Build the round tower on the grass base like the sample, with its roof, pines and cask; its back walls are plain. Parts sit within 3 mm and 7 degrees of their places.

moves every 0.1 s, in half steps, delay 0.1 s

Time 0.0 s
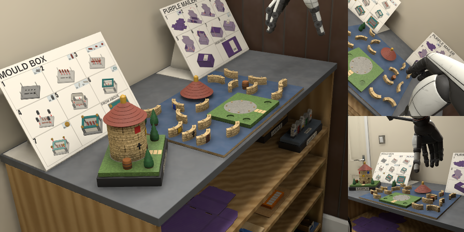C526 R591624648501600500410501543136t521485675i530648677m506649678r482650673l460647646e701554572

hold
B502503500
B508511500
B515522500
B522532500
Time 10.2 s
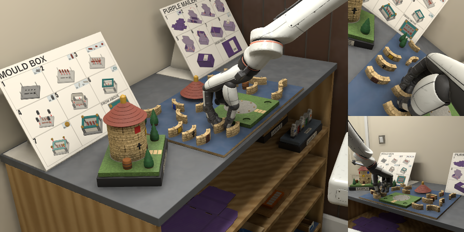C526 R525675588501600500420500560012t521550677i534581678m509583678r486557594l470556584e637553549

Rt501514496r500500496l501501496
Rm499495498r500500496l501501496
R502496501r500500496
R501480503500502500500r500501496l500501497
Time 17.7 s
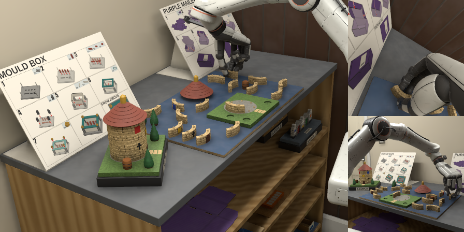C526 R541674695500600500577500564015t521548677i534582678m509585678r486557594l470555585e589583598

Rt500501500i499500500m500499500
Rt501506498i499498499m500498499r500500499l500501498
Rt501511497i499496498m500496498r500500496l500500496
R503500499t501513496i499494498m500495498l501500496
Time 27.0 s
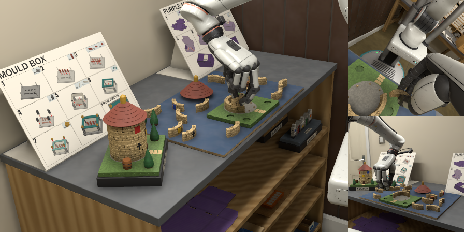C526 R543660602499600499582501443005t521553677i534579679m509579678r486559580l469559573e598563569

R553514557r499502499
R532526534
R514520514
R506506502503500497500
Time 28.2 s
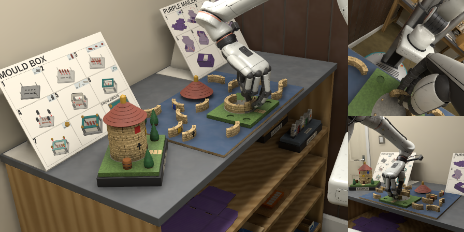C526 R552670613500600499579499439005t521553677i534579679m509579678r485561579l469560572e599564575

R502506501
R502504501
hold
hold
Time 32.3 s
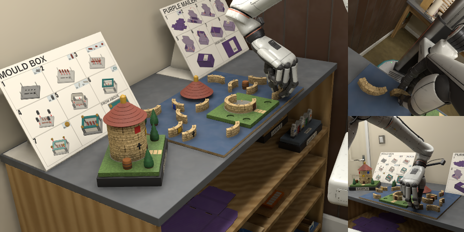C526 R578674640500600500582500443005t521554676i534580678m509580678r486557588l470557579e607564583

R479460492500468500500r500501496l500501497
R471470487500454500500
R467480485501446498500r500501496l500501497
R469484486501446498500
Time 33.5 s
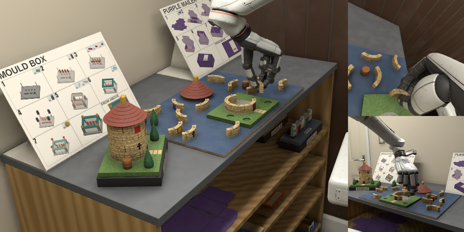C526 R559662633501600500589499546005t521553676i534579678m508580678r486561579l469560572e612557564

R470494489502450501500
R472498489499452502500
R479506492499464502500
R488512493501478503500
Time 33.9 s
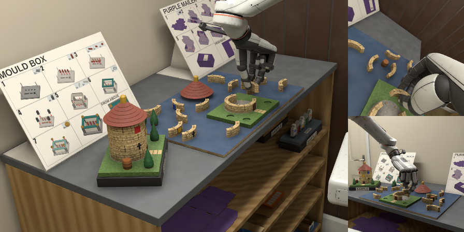C526 R552662631501600500565499576005t521553676i534579678m508580678r486561579l469560572e617555559

R495510496501490503500
hold
R502498501500500500500
hold
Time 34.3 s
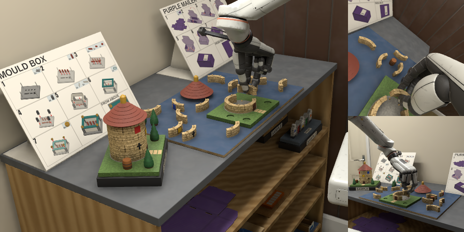C526 R550664630500600500557500582005t521553676i534579678m508580678r486561579l469560572e619555558

hold
R499512497501504498500
R496526494501506496500
R496532494501504496500
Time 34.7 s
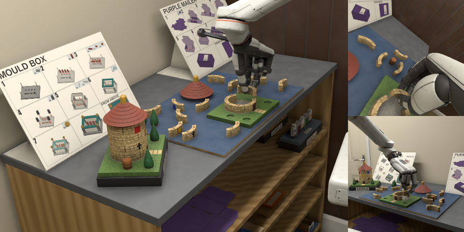C526 R550665630502600501558499581005t521553676i534579678m508580678r486561579l469560572e618555559

R498526495
R500518496
R499510497
R501506498
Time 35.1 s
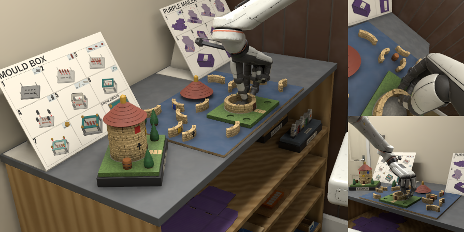C526 R549671629503600501559497581005t521553676i534579678m508580678r486561579l469560572e613556560

R503504499
hold
R502500501
hold
hold
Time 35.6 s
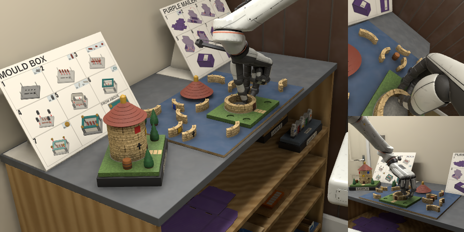C526 R549672629503600501559497581005t521553676i534579678m508580678r486561579l469560572e613556560

R502502501t501506499i499496499m500497499
Rt501500500i500499500m500499500
Rt500499500i500501500m500501500
Rt500499500i500502500m500502500
R503500499t500499500i500503500m500503500
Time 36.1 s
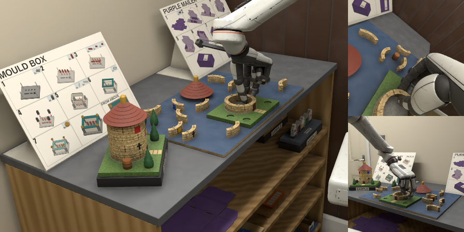C526 R549672629503600501559497581008t521551677i534580678m509580678r486561579l469560572e613556560

R503492499t500498500i500503500m500503500
R500472500t500491500i500509500m500508500r500498505l501497503
R502456507t500491500i500510500m500509500l500498504
R513456539500496500500r500497510l501497508
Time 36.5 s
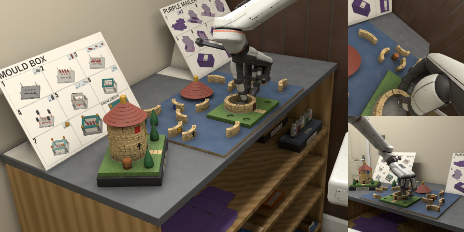C526 R549669629503600501559497581015t521548677i534584678m509585678r486560580l469559573e614556560

R527466575500494500500l500499505
R534482596499492502500t501499500r500500505
R536496603499492502500r500500503l500500502
R537504606501492503500r500500503l501500502
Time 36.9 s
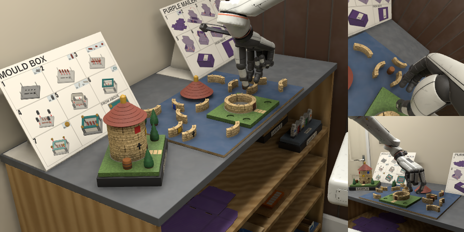C526 R553662642502600500555498583029t521542677i534592678m509592678r486558590l469556580e617555561

R536508603501490503500l501500502
R533512598503492503500r500500502l501500502
R530514586504494501500l500500502
R521518563504494501500
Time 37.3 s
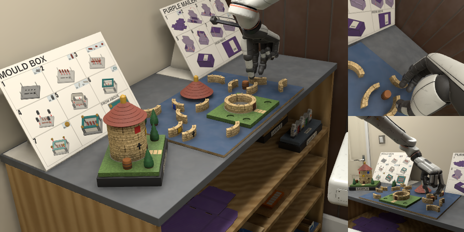C526 R561664664501600499550501587030t522541677i534592678m509592678r486558593l470556583e616557568

R512520537l500499501
R507512515l501499501
hold
R501498498
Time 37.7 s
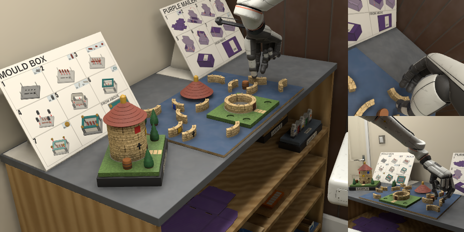C526 R564668674500600499547501588030t522541677i534592678m509592678r486558594l469555584e614558573

hold
hold
hold
R501514498t500505500i499494500m500495500
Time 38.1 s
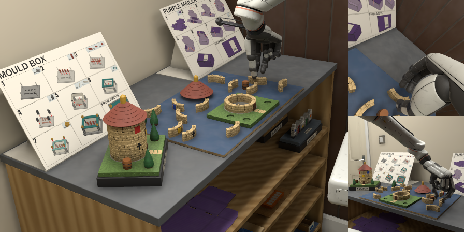C526 R564668674500600500548500588030t522541677i534592678m509592678r486558594l470555585e614558573

R501526498
R501528498t500505500i500494500m500495500
R500522500t500504500i500494500m500495500
R501514498t500504500i500494500m500495500
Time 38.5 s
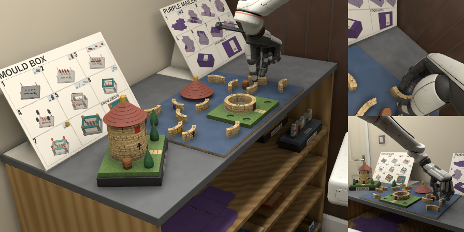C526 R564672674500600500548500588020t522546677i534587678m509587678r486558594l470555585e613559574

R501504498t500504500i500494500m500495500
R501500498t500501500i500493500m500498500
Rt500504499i500497499m500499499r500500499l500500499
Rt501510497i499497498m500497498r500500496l500501497
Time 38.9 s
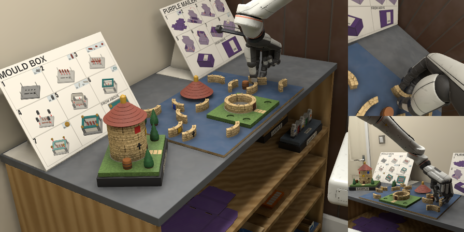C526 R564674674500600500548500588013t522548677i534581679m509583678r486558594l470555585e613559575

Rt501514495i498496497m500495497l501500496
Rt501513496r500500496l501501496
R501494498i499493498m500494498r500500496l501501496
R501474498r500500496
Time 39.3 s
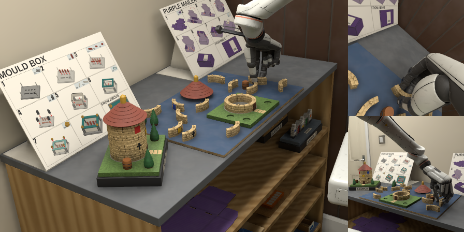C526 R564675674500600500548500588010t522551676i533581678m509583677r486557590l470556581e612559575

R497450492500504500500r500501496l500501497
R482438463498518499500r500501496l500501497
R463440433498532499500
R450456411500542500500r499501496l500501497
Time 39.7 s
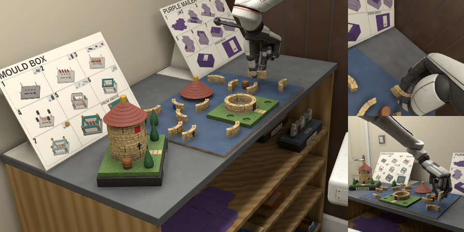C526 R562666671500600500553500585010t522550676i534580678m509583678r486558585l470557577e614558572

R444474400498548499500
R443490395498550499500
R443496397498550499500t502512497r500502498l500501498
R443500395496550499500
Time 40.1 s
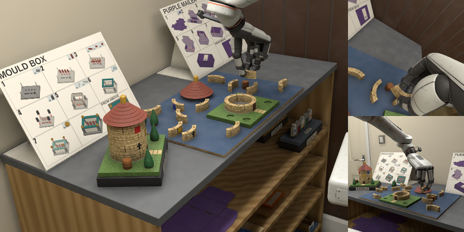C526 R551659651500600502578499562010t522550676i534580678m509583678r486559581l469559574e607559569

R443500395496550500500
R446504399496548500500
R451506409496544500500
R462514430496532500500
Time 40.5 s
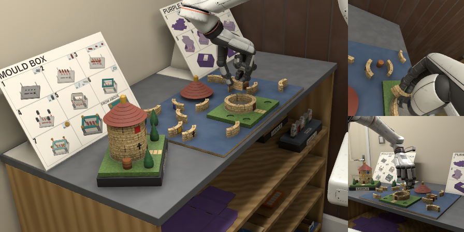C526 R538659629500600502595499530010t522550676i534580678m509583678r486560580l469559572e596564569

R478518457496520500500
R493512480497510501500
R498504493497504501500
hold
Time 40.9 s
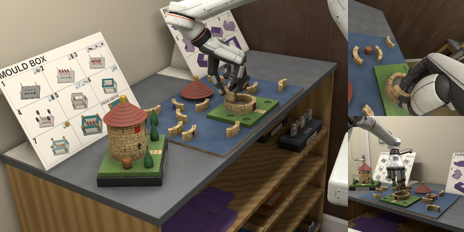C526 R532662618501600501599499513010t522550676i534580678m509583678r486560580l469559572e590567569

hold
R502506501496504499500
R500512500497508497500
R499514502498506495500
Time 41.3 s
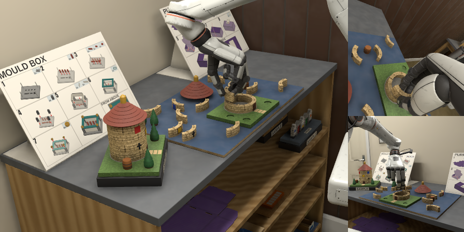C526 R532662618501600500599499511010t522550676i534580678m509583678r486560580l469559572e590568570

R502510501
R502506501
R503504499
hold
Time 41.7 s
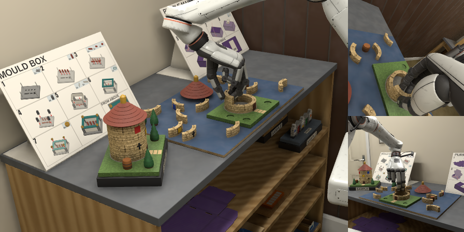C526 R532665618503600498600497509010t522550676i534580678m509583678r486560580l469559572e587570571

hold
Rt501506499i499497499m499497499
R503504499t500499500i500499500m500499500
Ri500501500m500501500
Rt500499500i500502500m500502500
R502500501t500499500i500503500m500503500
R502492501t500498500i500503500m500503500
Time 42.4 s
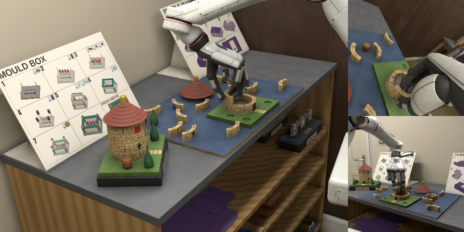C526 R532665618503600498600497509013t522548677i534582678m509584678r486560580l469559572e587570571

R501470498t500491500i500510500m500508500r500499502l501498504
R497452492502502501500t500493500r500497509l500498504
R479452466501510503500m500504500l501497508
R458462437501520503500r500499504l500499505
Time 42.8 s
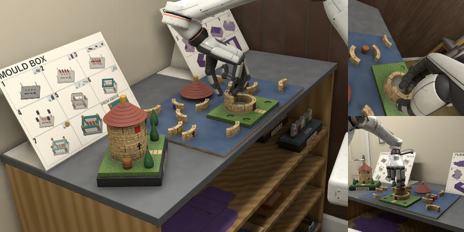C526 R532660618503600499600497508028t522542677i534590678m509591678r486559583l469558575e588569571

R442486416500528500500r500500503l500500505
R436510409500530500500r500500503l500500502
R437528412499528502500r500499504l501500502
R439532413501528503500r500500503l501500502
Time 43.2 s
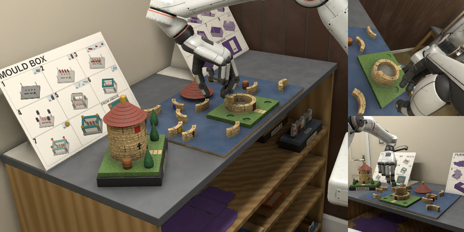C526 R520657602502600500599498490030t521541677i534592678m509592678r486557590l469557581e581573568

R443534419501528503500r500500503
R449534425499524504500l500499502
R464532448499518504500
R480526469499512504500
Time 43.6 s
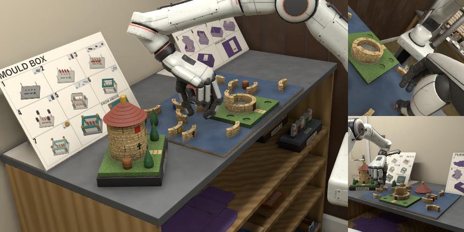C526 R507664584502600501595498470031t521541677i534592678m509592678r486557593l470556584e571581565

R490516486
R498504495l501500500
hold
hold
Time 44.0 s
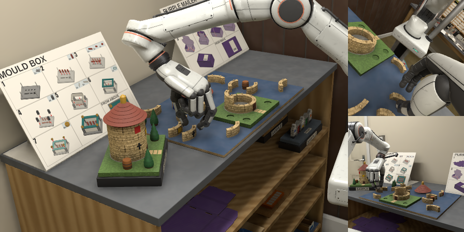C526 R504668580501600501594499465031t521541677i534592678m509592678r486557594l469555584e569584564

hold
hold
R502512501t500505500i500494500m500495500
R502526501
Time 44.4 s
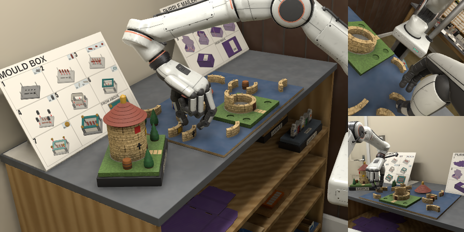C526 R504668580501600501594499465031t521541677i534592678m509592678r486557594l470556584e569583564

R502528501497500501500t500505500i500493500m500494500
R502520501t500505500i500493500m500494500
R504512501t500505500i500493500m500494500
Rt500505500i500493500m500494500
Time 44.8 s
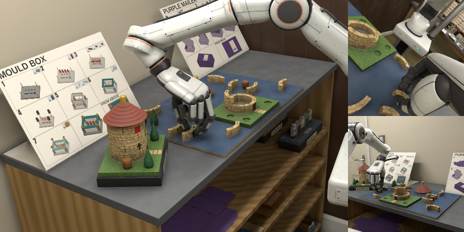C526 R504674580501600500594499465017t522546677i534584679m509585678r486557594l470556584e568585565

Rt500505500i500493500m500494500
R502498501t499500500i500497500m500494500
Rt500503499i499497499m500498499
Rt501509497i499495498m499497498r500500498l500500498
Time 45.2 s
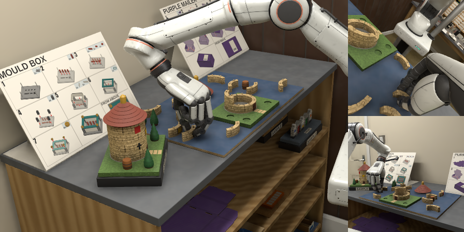C526 R504674580500600500594499465008t522549677i534578679m509579679r486557594l470556584e568585565

Rt501515495i498494497m499496497r500500496l501500496
Rt501515495i498493497m499495497r500500496
Rt501513496r500500496l501501496
R504496501m500494497r500500496l501501496
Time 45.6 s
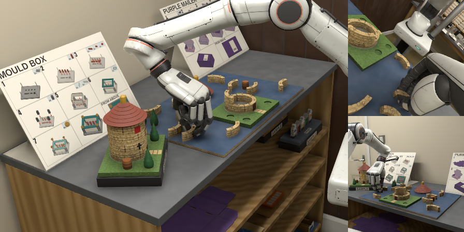C526 R504675580500600500594499465006t521551676i534578678m509579678r486557590l470556581e568585565

R512478507500504500500r500500496
R524460516500510500500r499501496l500501497
R550450532500524500500r499501496l500501497
R574454547500538500500
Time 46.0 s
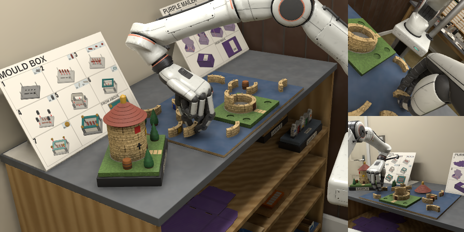C526 R506670582500600500592500462006t521551676i534578678m509579678r486557586l470557577e571582566

R589456559500544500500r500501496l500501497
R593462559500546500500
R595468559499548497500
R594470561499548497500r499502499l500501499
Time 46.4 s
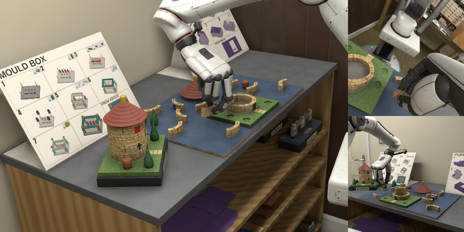C526 R523661593499600500576501435006t521551676i534578678m509579678r486558581l469558573e587570571

R588476557499544497500
R581482552501540498500
R562494539501532498500r500502499
R542504524501522498500
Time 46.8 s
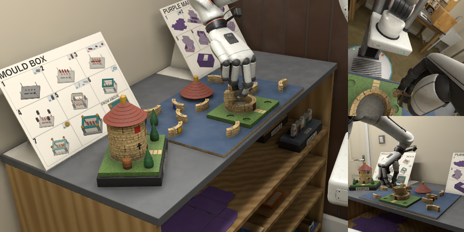C526 R542656605500600500551500414006t521551676i534578678m509579678r485560580l469559572e602563574

R521506512
hold
hold
hold
